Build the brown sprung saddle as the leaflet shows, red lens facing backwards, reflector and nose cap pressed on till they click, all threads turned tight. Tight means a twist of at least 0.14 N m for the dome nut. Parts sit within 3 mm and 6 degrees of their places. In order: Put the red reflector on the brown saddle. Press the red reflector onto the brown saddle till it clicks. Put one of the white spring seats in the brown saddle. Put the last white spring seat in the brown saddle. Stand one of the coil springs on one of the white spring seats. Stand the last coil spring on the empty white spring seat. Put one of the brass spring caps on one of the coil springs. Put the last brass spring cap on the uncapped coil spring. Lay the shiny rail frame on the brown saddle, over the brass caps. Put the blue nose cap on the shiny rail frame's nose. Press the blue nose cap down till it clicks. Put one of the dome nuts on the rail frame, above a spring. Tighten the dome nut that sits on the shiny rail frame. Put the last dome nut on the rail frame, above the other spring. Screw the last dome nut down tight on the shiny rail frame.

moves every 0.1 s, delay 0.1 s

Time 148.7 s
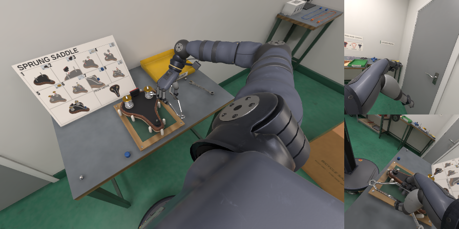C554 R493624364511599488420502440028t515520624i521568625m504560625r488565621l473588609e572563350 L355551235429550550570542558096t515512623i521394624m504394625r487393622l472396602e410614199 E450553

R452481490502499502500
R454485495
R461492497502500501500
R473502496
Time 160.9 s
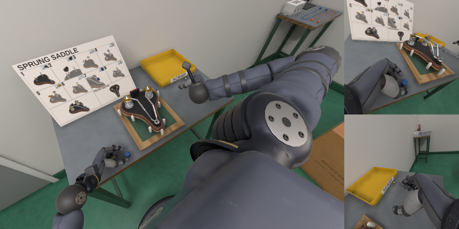C554 R516620388450567555574500567060t515509624i521584625m504584625r488585621l473586609e593557334 L450646308565564541554500416020t515478625i515429626m506457574r490460566l479461560e441629188 E450553

L502508502
L501503500
hold
Lt500494500i500505500
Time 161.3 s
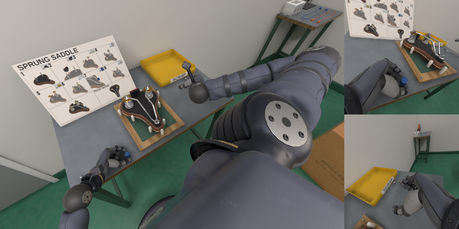C553 R516620388450566555574500567060t515509624i521584625m504584625r488585621l473586609e593557334 L451649308564564542554500416020t515478625i515429626m506457574r490460566l479461560e442630188 E450553

Lt500493500
Li500506500
Lt500495500i500506500
Lt500495500i500506500
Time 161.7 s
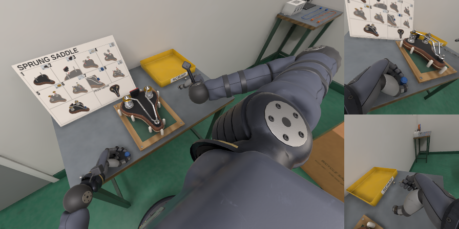C554 R516620388450566555574500567060t515509624i521584625m504584625r488585621l473586609e593557334 L451649308564565542554500416010t515471625i515435626m506457574r490460566l479461560e442630188 E450553

Li500506500
Lt500497499i500504499r500500499l500500499
Lt501493497i501508497m500500498r500500498l500500498
L500499500t501491497i501508497m500500497r500500497l501500497
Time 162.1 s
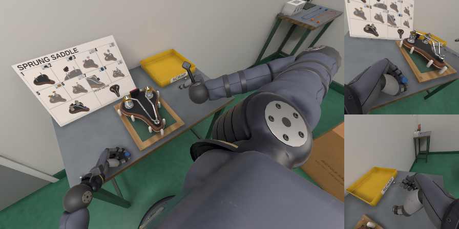C554 R516620388450566555574500567060t515509624i521584625m504584625r488585621l473586609e593557334 L451649308564565542554500416008t515470625i515438626m506457574r490460566l478461559e442630188 E450553

L500494500m500500497r500500497
L500487500t501491498i501508498m500500497r500500497l501499497
L500481500t501494499i501505499m500500497r500500497
L499479500m500500497r500500497l500500498
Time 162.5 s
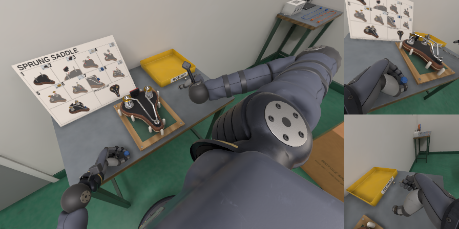C554 R516620388450566555574500567060t515509624i521584625m504584625r488585621l473586609e593557334 L451644308564564542554500416007t515469624i515438625m507456570r490460562l479460556e442630189 E450553

L499486500t500494499m500500497r500499498l500500498
hold
hold
hold
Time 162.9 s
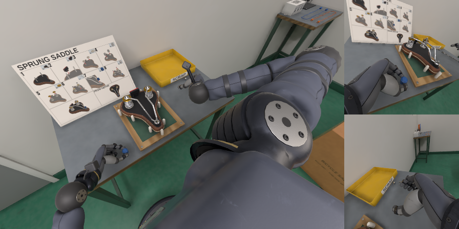C554 R516620388450566555574500567060t515509624i521584625m504584625r488585621l473586609e593557334 L451640308564564542554500416007t515469625i516437626m507456567r490459560l479460554e441630190 E450553

L510493509e494497509
L520487520e488496520
L526483527e493497529
L529481530
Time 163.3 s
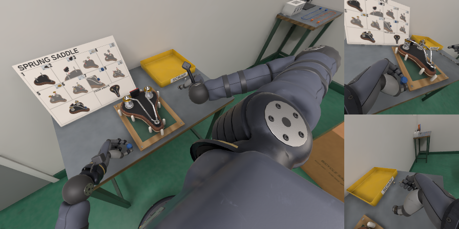C553 R516620388450566555574500567060t515509624i521584625m504584625r488585621l473586609e593557334 L458636316564564542554500416007t515469625i516437626m507456567r490459560l479460554e438629197 E450553

L531480531
L531479531
L531479530e503492538
L530481530e487486538
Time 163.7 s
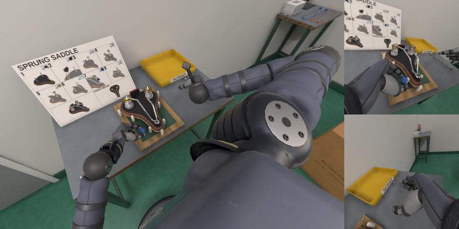C554 R516620388450566555574500567060t515509624i521584625m504584625r488585621l473586609e592557334 L471627329564564542554500416007t515469625i516437626m507456567r490459560l479460554e444627214 E450553

L525487527t501494498e484484534
L521493522e487485527
L516503514r500499499e489489517
L509510508500501500500e491493509
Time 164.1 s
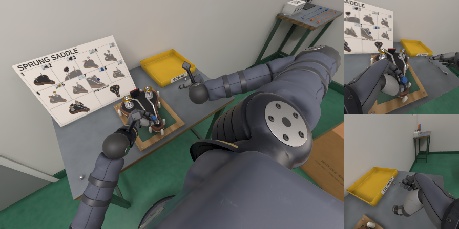C554 R516620388450566555574500567060t515509624i521584625m504584625r488585621l473586609e592557334 L481624339564565542554500416007t515469624i516437626m507456567r490459560l479460554e438621226 E450553

L504508503t501495499e494497503
hold
hold
hold
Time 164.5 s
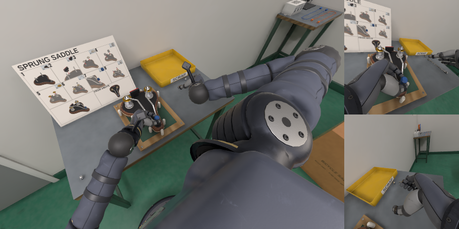C554 R516620388450567555574500567060t515509624i521584625m504584625r488585621l473586609e592557334 L482626340565564541554500416007t515469624i516437626m507456567r490458559l479460554e437620227 E450553

hold
L499500500
L498501501e496499501
L498503502501500501500e493497501
L499504501e492497501
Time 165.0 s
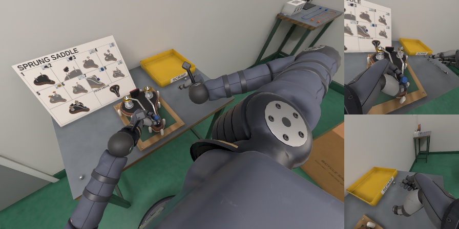C554 R516620388450567555574500567060t515509624i521584625m504584625r488585621l473586609e593557334 L482627340564565541554501416007t515469624i516437626m507456567r490458559l479460554e435620227 E450553

L500505500e493497500
L500505499e493497500
L500505500e492496501
L500505500e493497501
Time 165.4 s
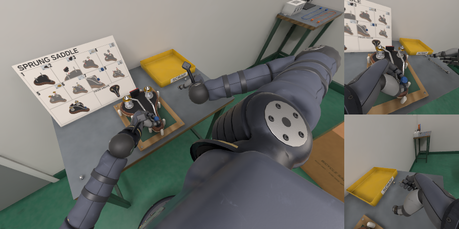C554 R516620388450566555574500567060t515509624i521584625m504584625r488585621l473586609e592557334 L482629340564565542554501416007t515469624i516437626m507456567r490458559l479460554e432618227 E450553

L500504500e494497501
Le496498500
L499501500
hold
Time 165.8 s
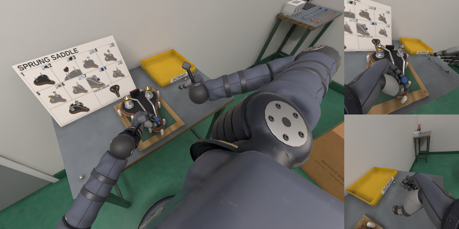C554 R516620388450566555574500567060t515509624i521584625m504584625r488585621l473586609e592557334 L482631340564565542554501416007t515470624i516438626m507456567r490458559l479460554e430617228 E450553

hold
Lt500495499i500504499
Lt500498500i500501500
Lt500501500i500499500
Lt500502500i500498500
Lt500503500i500497500
